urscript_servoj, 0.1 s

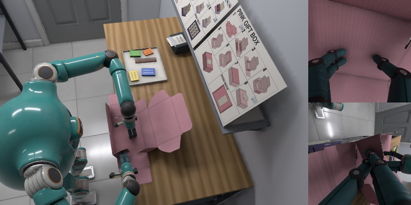R joints 49 78 -49 125 110 -43 -54, 354 -123 864, -4 75 -66, -1 66 75, 0, tips 0 24 142, 12 19 157, -12 23 158. L joints 89 42 -74 110 78 -87 6, 410 47 839, 2 -1 -100, -16 99 -1, 59, tips 0 38 145, 12 -37 146, -12 -38 147. Torso joints 445. Base. Camera 335 -531 2120, 16 49 -86, 98 -21 7
servoj([0.8511, 1.3647, -0.8603, 2.1763, 1.9281, -0.7557, -0.9464]) # right
rq_move(255) # right
set_thumb([0.000, 0.024, 0.142]) # right
set_index([0.012, 0.019, 0.157]) # right
set_middle([-0.012, 0.023, 0.158]) # right
servoj([1.5502, 0.7396, -1.2836, 1.9256, 1.3560, -1.5120, 0.0969]) # left
rq_move(136) # left
set_thumb([0.000, 0.038, 0.145]) # left
set_index([0.012, -0.037, 0.146]) # left
set_middle([-0.012, -0.038, 0.147]) # left
set_torso([0.445])
set_base([0.000, 0.000, 0.0000])

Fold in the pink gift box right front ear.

servoj([0.9718, 1.2806, -0.9346, 2.1754, 1.7933, -0.8127, -0.7976]) # right
set_thumb([0.000, 0.037, 0.132]) # right
set_index([0.012, 0.010, 0.155]) # right
set_middle([-0.012, 0.014, 0.157]) # right
servoj([1.5406, 0.7318, -1.2989, 1.9180, 1.3399, -1.5068, 0.0975]) # left
rq_move(116) # left
set_thumb([0.000, 0.042, 0.146]) # left
set_index([0.012, -0.049, 0.148]) # left
set_middle([-0.012, -0.037, 0.146]) # left
